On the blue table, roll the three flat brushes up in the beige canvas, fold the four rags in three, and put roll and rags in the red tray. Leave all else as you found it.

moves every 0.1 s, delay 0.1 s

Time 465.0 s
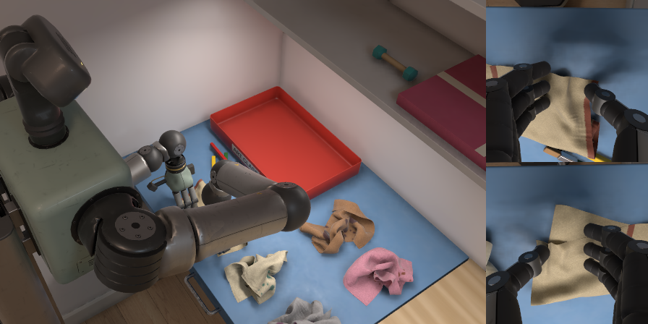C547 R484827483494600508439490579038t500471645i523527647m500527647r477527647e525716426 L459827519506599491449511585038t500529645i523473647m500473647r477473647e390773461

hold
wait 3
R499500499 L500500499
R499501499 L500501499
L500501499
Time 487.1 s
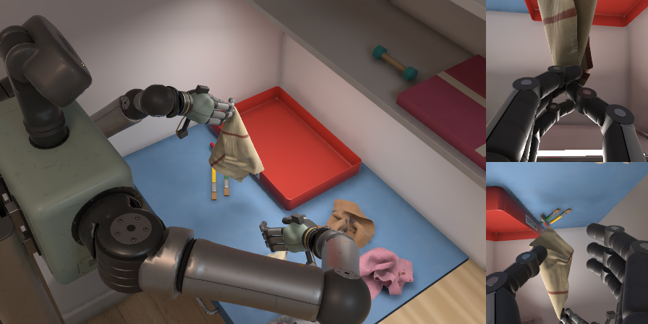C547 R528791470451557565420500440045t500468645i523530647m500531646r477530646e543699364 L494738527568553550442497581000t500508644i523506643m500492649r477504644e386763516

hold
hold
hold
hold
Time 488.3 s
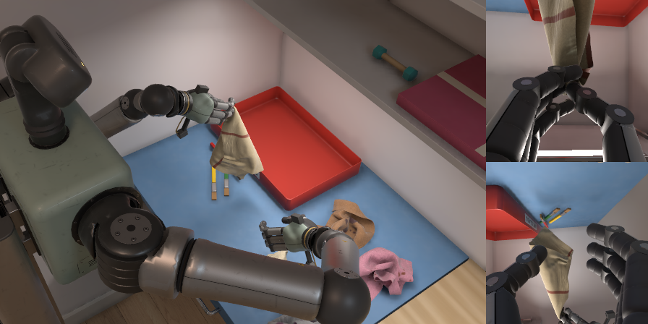C547 R527791470450557565420500440045t500468645i523530647m500531646r477530646e543699364 L493738527568553550442497581000t500508644i523506643m500492649r477504644e386763516

hold
hold
hold
hold
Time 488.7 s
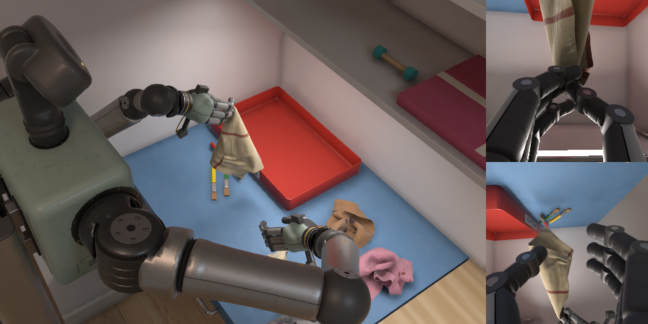C547 R527791470450557566420500440045t500468645i523530647m500531646r477530646e543699364 L493738527568553550442497581000t500508644i523506643m500492649r477504644e386763516

hold
hold
hold
R495500503502502499500t500502500i500498500m500499500r500499500
R491499506505505497500i500499500m500500501
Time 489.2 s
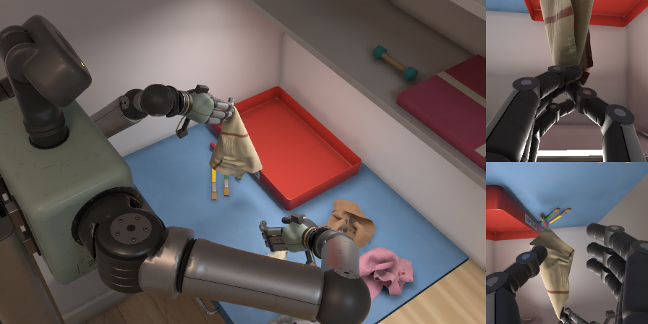C547 R527791470451557566420500440045t500468645i523530647m500531646r477530646e543699364 L493738527568553550442497581000t500508644i523506643m500492649r477504644e386763516

R487499509508508496500t500507499i500497500m500497500r500497500
R485498512511510496500t500501500i500499500m500498500r500498500
R483498513512510495500t500505499i500497500m500497500r500498500
R484498513512511495500t500499500i500499500m500499500r500500501e495517495
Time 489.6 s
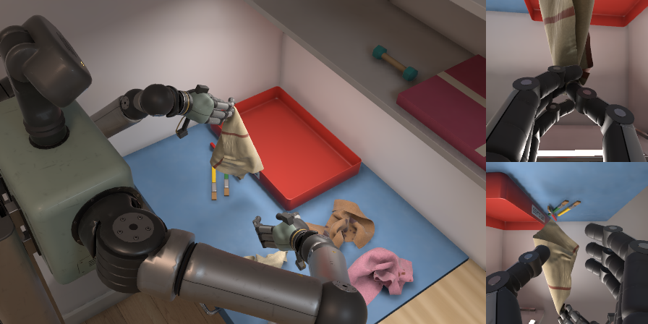C547 R522790475462550578414512451039t500472645i523528646m500529646r477528646e541706359 L493738527568553550442497581000t500508644i523506643m500492649r477504644e386763516

R484499514512511495500i500501500
R483499514511511495500i500501500
R483498513511511495500
R483498513512510495500r500500499
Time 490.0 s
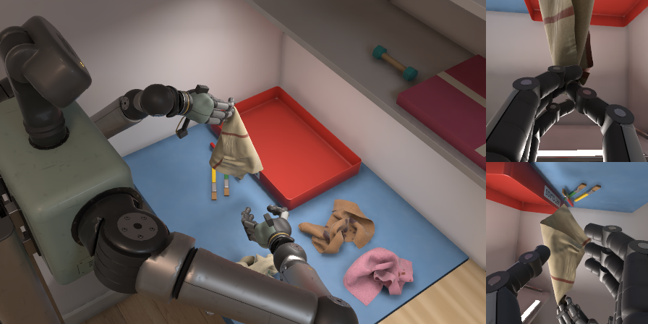C547 R515790482479537590409525468039t500471645i523528646m500528647r477528647e538715358 L493738527568553550442497581000t500508644i523506643m500492649r477504644e386763515

R483499514512510495500
R483499514512511495500
R483500514512511495500
R484500514512511495500
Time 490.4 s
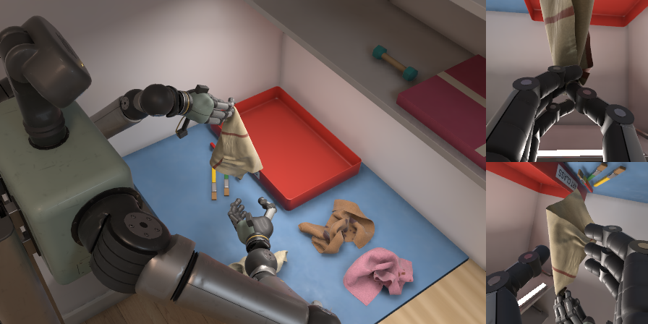C547 R509789488495521598407536488039t500471645i523528646m500528647r477528646e533729363 L493738527568553550442497581000t500508644i523506643m500492649r477504644e386763515

R483499514512511495500
R483499514511510495500
R484499514511511495500
R483500514512511495500e470536527
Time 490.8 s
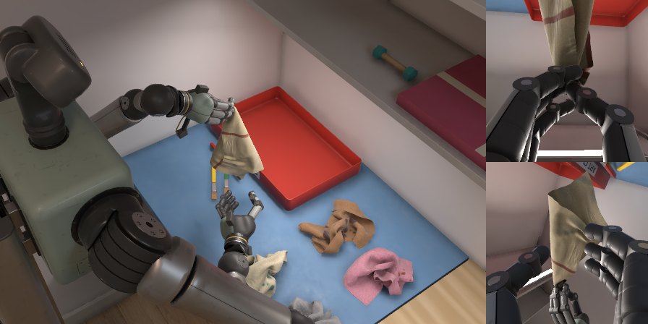C547 R502788494511503599410543509039t500471645i523528646m500528647r477528646e522745371 L493738527568553550442497581000t500508644i523506643m500492649r477504644e386763515

R483500514512511495500
R483499515511510495500
R483499515511511495500e456533524
R485499514511511495500e451531521
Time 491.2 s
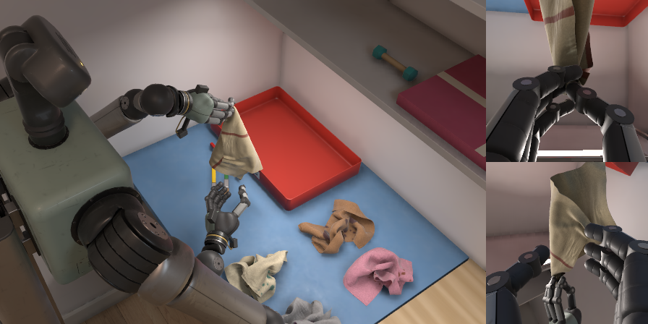C547 R495788501526485595416545530039t500471645i523528646m500528647r477528646e506760382 L493738527568553550442497581000t500508644i523506643m500492649r477504644e386763515

R487500510510509496500e456524517
R491500507507506497500e468514513
R495500503
hold
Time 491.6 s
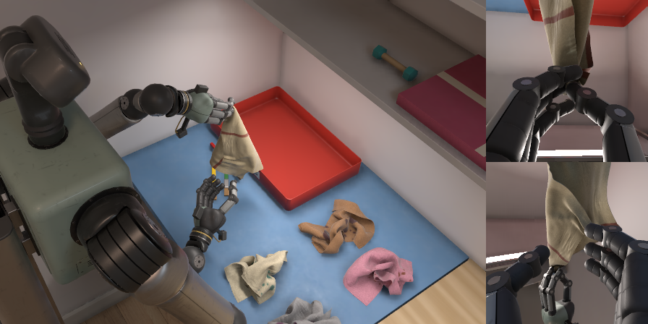C547 R490788505536471589423544545039t500471645i523528646m500528647r477528646e492767387 L493738527568553550442497581000t500508644i523506643m500492649r477504644e386763515

R500499499
hold
hold
hold
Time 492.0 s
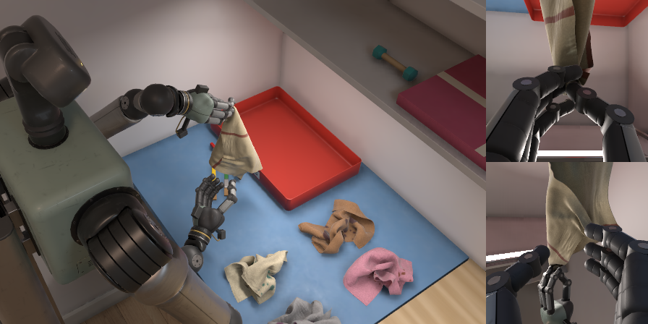C547 R490788505536471589423544545039t500471645i523528646m500528647r477528646e492767387 L493738527568553550442497581000t500508644i523506643m500492649r477504644e386763515

hold
R500499498
hold
hold
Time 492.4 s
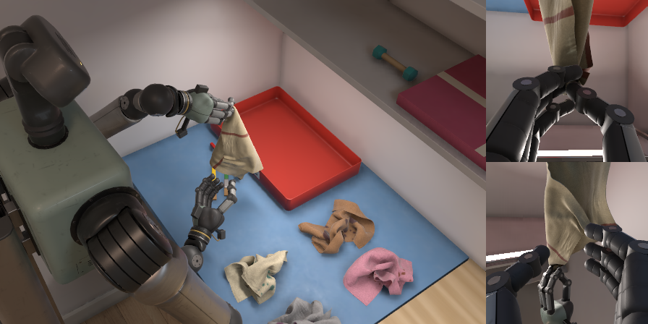C547 R490788505536472589423544545039t500471645i523528646m500528647r477528646e492767387 L493738527568553550442497581000t500508644i523506643m500492649r477504644e386763515

hold
hold
hold
R503498500501499498500t500498500i500502500m500502500r500501500 L500498499
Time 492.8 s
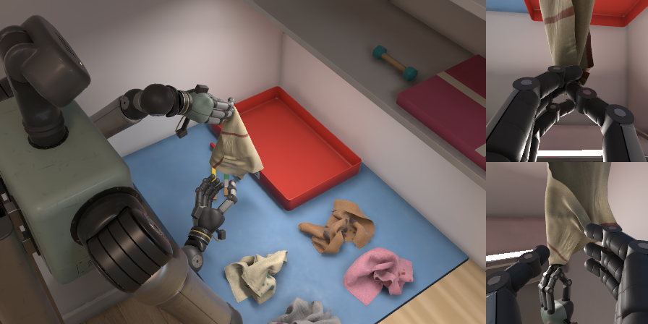C547 R490788505536472589423544545039t500471645i523528646m500528647r477528646e492767387 L493738527568553550442497581000t500508644i523506643m500492649r477504644e386763515

R506496502501496496500t500494500i500505500m500505500r500505500e506498497 L501496499
R510494504501493493500t500491500i500508500m500508500r500508500e510496495 L502494500
R513493504502492491500t500489500i500510500m500510500r500511500 L502493500
R515492505502491491500t500488500i500511500m500512500r500511500 L502493500
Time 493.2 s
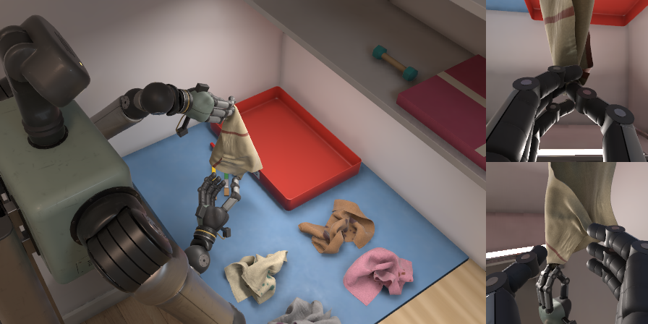C547 R494786507527467591423550541050t500465645i523534647m500533647r477534646e496765386 L494737528568553550442497581000t500508644i523506643m500492649r477504644e388764514

R515492506502491491500t500488500i500512500m500512500r500512500 L502493501
R514492506502491490500t500490500i500509500m500509500r500509500 L502493501
R513492506502491490500i500506500 L502493501
R514491506502491491500 L502492501
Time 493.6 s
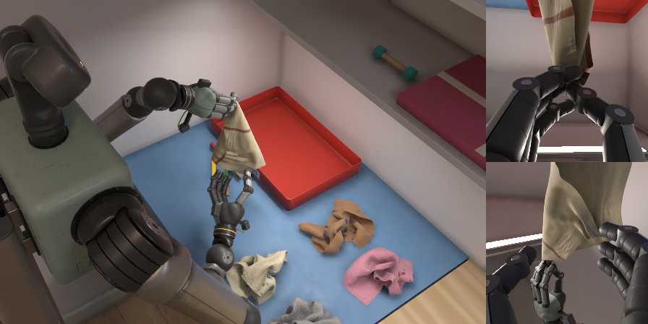C547 R500783510510462592426559533075t500453645i523546647m500546647r477546646e504760388 L495734528568553550442497581000t500508644i523506643m500492649r477504644e392765511

R515492506502491491500 L502492501
R514492506502491490500m500501500 L502492500
R514491507502491490500 L501493501
R514492507501491491500 L501493501
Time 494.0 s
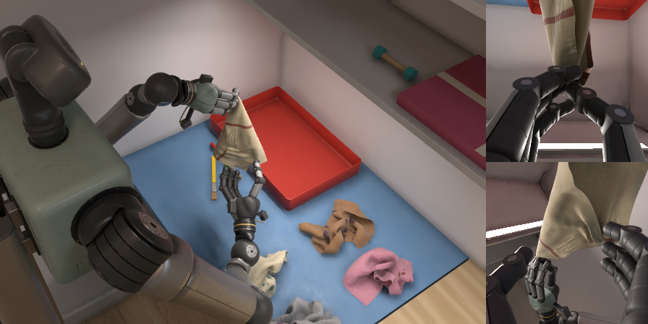C547 R506780513492459591431568525079t500451645i523548647m500547647r477548646e509756393 L496731529568553550442497581000t500508644i523506643m500492649r477504644e396766509

R513492506501492491500 L502493501
R511493504501493492500 L502494501
R507495503501495495500 L500495500
R503496501
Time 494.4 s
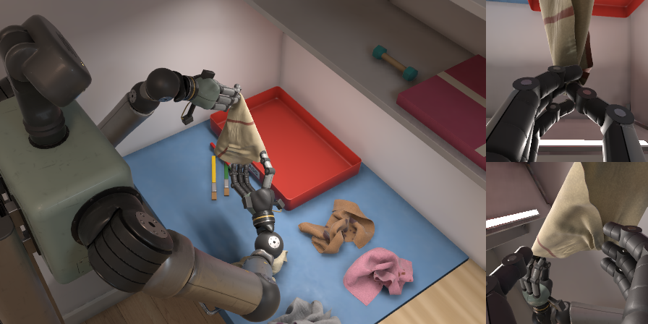C547 R511777515476459588438576519079t500451645i523548647m500548647r477548646e511753398 L497729530568553550442497581000t500508644i523506643m500492649r477504644e400766508

R500498500501499499500 L499498499
hold
R499499499
hold
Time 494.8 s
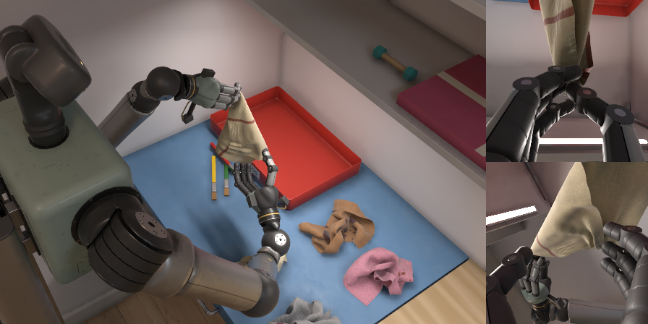C547 R512776516474458587439577519079t500451645i523548647m500548647r477548646e511753399 L497728530568553550442497581000t500508644i523506643m500492649r477504644e400766508

hold
hold
hold
hold
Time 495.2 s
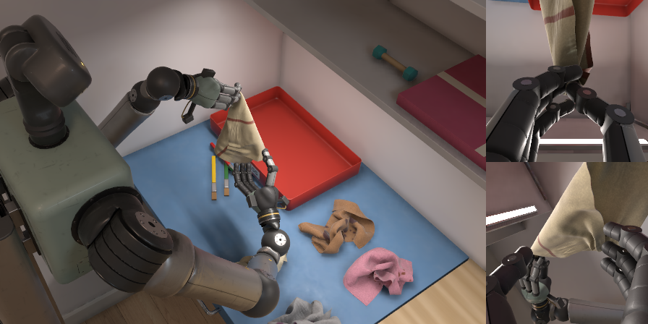C547 R512776516475458587438577519079t500451645i523548647m500548647r477548646e511753398 L497728530568553551442497581000t500508644i523506643m500492649r477504644e400766508

L499499498
hold
hold
hold
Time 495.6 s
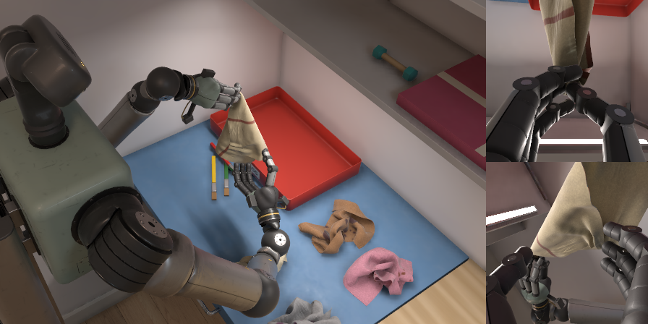C547 R512776516475458587438577519079t500451645i523548647m500548647r477548646e511753398 L497728530568553551442497581000t500508644i523506643m500492649r477504644e400766509

hold
hold
hold
hold
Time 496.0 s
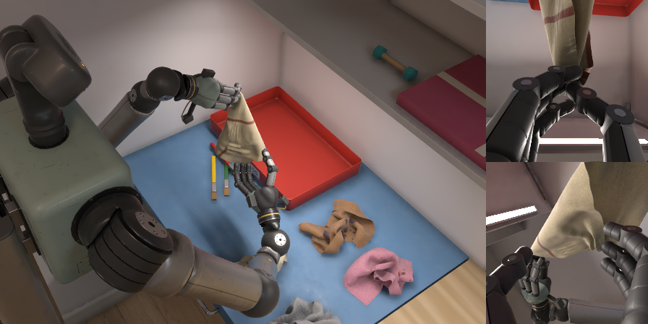C547 R512776516475458587438577519079t500451645i523548647m500548647r477548646e511753398 L497728530568553551442497581000t500508644i523506643m500492649r477504644e400766509

hold
hold
hold
hold
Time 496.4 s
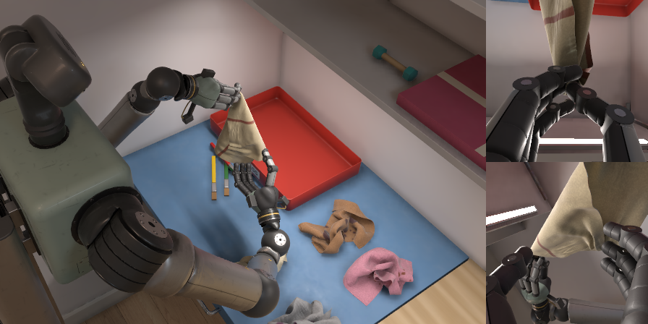C547 R512776516475458587438577519079t500451645i523548647m500548647r477548646e511753398 L497728530568553550442497581000t500508644i523506643m500492649r477504644e400766509

hold
hold
hold
hold
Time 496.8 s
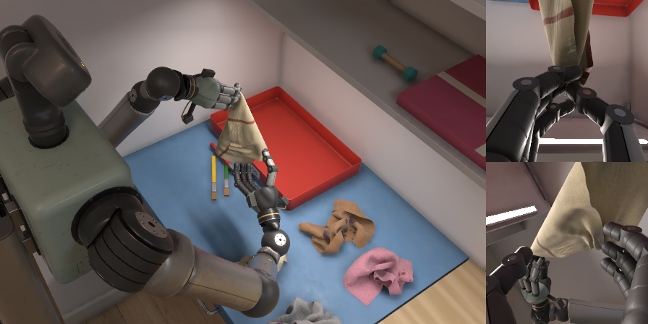C547 R512776516475458587438577519079t500451645i523548647m500548647r477548646e511753398 L497728530568553550442497581000t500508644i523506643m500492649r477504644e400766509

hold
hold
hold
hold
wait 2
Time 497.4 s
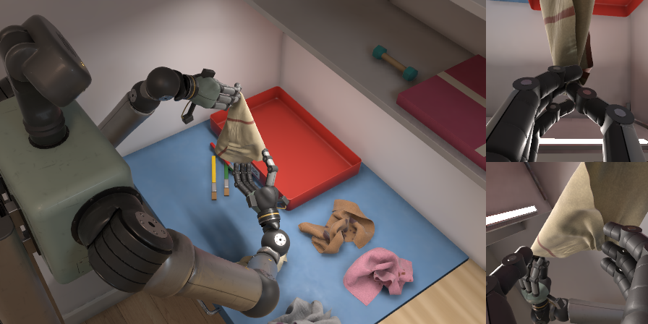C547 R512776516475458587438577519079t500451645i523548647m500548647r477548646e511753398 L497728530568553550442497581000t500508644i523506643m500492649r477504644e400766509

hold
R497499502
R494499506
R491499510
R490500512
